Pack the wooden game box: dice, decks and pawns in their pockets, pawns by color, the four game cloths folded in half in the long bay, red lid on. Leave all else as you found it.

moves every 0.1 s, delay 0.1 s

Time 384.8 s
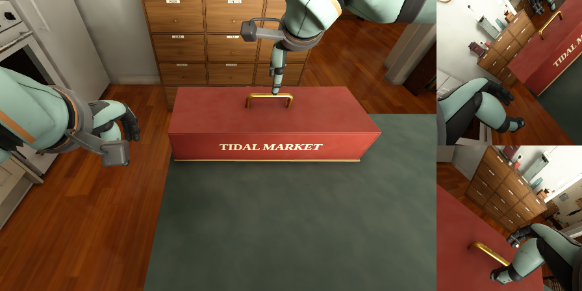C548 R531557346500600500517500599061t512503604i518577605m504577606e587507276 L464563303501600508499508400035t513485604i518437606m504437606e391536271 E500528

R510493473501498500500
R510495473501498500500
R510495473501499500500
R510496473501499500500i500501500
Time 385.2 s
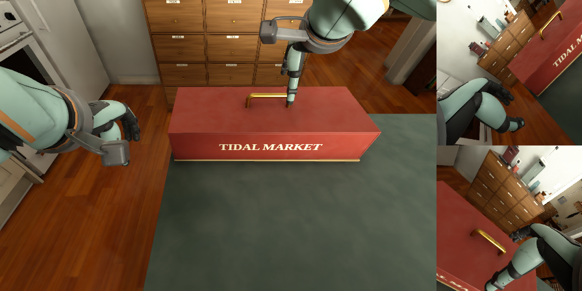C548 R535554335500600503514497599081t512490603i518588604m504589606e595504269 L464563303501600508499508400035t513485604i518437606m504437606e390536271 E500528

R510496473501498499500
R511496473501498499500
R511495473501499500500
R510495473501499500500
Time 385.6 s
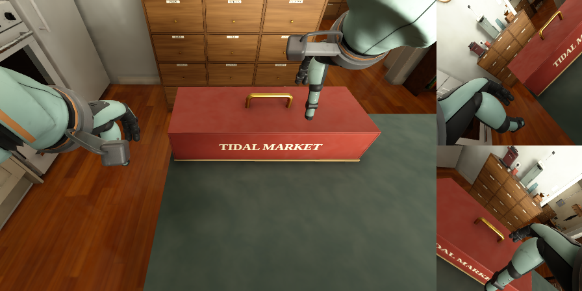C548 R540553324500600506512494599081t512490603i518588605m504589606e603504262 L464563303501600508499508400035t513485604i518437606m504437606e391536271 E500528

R509496473501499500500
R509496473501498500500
R509496476
R508496479501499499500
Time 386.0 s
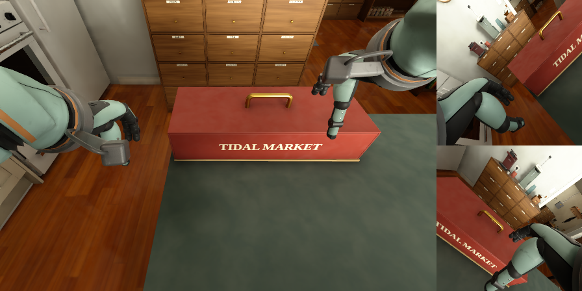C548 R544552312500600508510492599081t512490603i518588605m504589606e611505254 L464563303501600508499508400035t513485604i518437606m504437606e390536271 E500528

R505497485
R503498491
R501498496
hold
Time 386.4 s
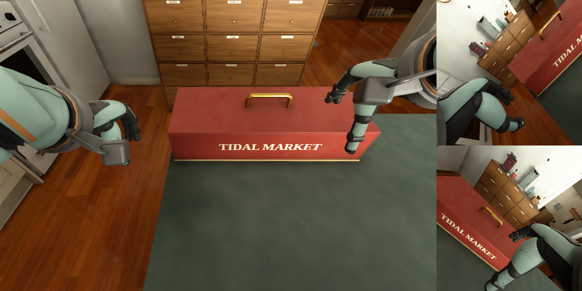C548 R547551306501600510509490599081t512490603i518588605m504589606e614506250 L464563303501600508499508400035t513485604i518437606m504437606e390536271 E500528

hold
hold
hold
hold
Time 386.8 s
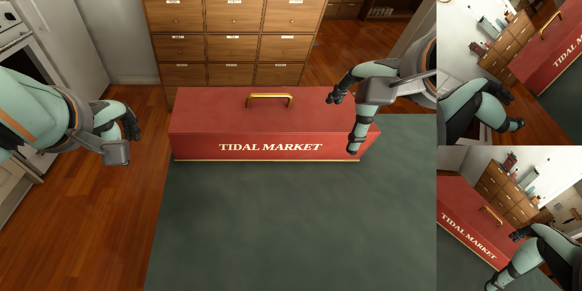C548 R547551306501600509509491599081t512490603i518588605m504589606e614505250 L464563303501600508499508400035t513485604i518437606m504437606e390536271 E500528

hold
hold
hold
hold
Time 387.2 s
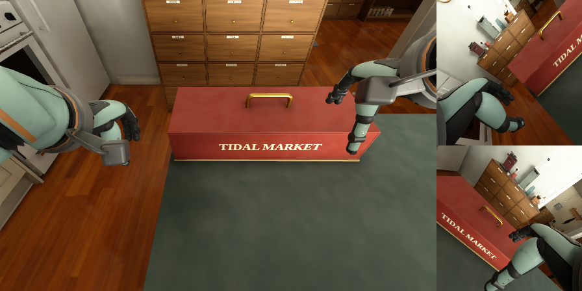C548 R547551306501600509509491599081t512490603i518588605m504589606e614505250 L464563303501600508499508400035t513485604i518437606m504437606e390536271 E500528

done
